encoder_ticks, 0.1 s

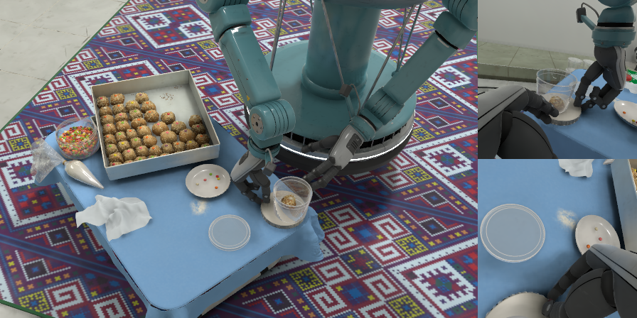R joints 35 3 -49 56 3 -67 140, 426 -89 20, 3 45 -89, -6 -89 -46, 0, tips 15 38 124, 16 57 125, 7 44 72. L joints 15 4 -51 42 29 32 40, 318 -14 39, 12 -77 -63, -99 -15 0, 92, tips 15 7 124, 21 -100 125, 4 -100 125. Torso joints 23. Camera 1102 39 851, -67 -18 -72, -28 96 2
2449,2083,1495,2686,2079,1281,3643,0,15,38,124,16,57,125,7,44,72,2217,2096,1472,2530,2376,2410,2504,92,15,7,124,21,-100,125,4,-100,125,23

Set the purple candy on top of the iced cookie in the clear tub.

2450,2083,1495,2685,2078,1282,3643,0,15,39,123,16,55,124,7,44,72,2217,2096,1472,2530,2376,2410,2504,92,15,7,124,21,-100,125,4,-100,125,23
